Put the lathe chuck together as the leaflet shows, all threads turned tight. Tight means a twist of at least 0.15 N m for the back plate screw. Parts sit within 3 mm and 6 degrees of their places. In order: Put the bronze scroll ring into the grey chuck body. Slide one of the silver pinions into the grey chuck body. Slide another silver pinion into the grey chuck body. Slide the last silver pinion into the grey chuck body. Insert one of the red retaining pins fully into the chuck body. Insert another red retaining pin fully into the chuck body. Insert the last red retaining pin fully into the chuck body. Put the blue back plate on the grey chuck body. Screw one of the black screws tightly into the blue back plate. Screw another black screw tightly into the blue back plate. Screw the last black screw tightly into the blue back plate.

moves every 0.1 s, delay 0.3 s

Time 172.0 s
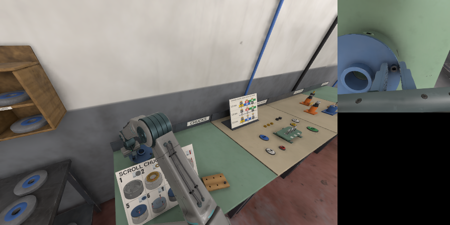C532 R441677375500600501429501429021e490565324

R500500499500440500500
R501500500500440500500
R501500500500440500500
R500500500500440500500
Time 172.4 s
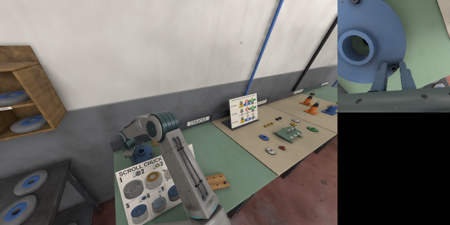C532 R441677375500600501510501400021e496567330

R500500500500439500500
R500500500500439500500
R500499500500440500500
R500500500500440500500
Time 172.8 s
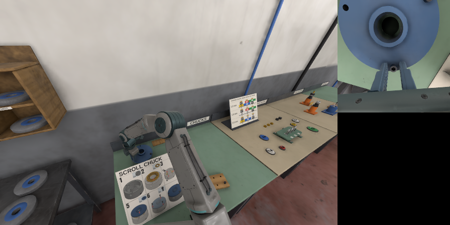C532 R441677375500600501589500454021e504570337

R500500500500440500500
R500500500500440500500
R500500500500444500500
R500500500500456500500
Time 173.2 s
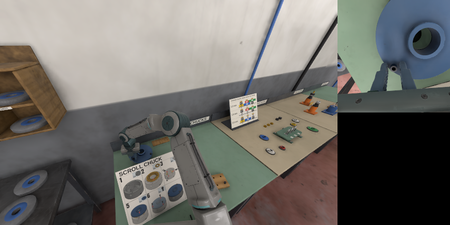C532 R441677375500600501596500528021e509573341

R500500500500470500500
R500500500500485500500
hold
hold
